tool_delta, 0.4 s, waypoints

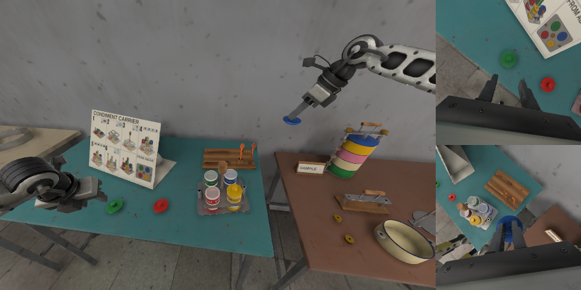R 259 213 460, -37 88 29, 63 1 78, 16. L -388 412 260, -13 93 34, 94 0 35, 44. Base. Camera 557, 0 60 80, 100 0 0

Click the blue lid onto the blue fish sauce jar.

R501499501500500500492 L499499499500500500500 B527499462
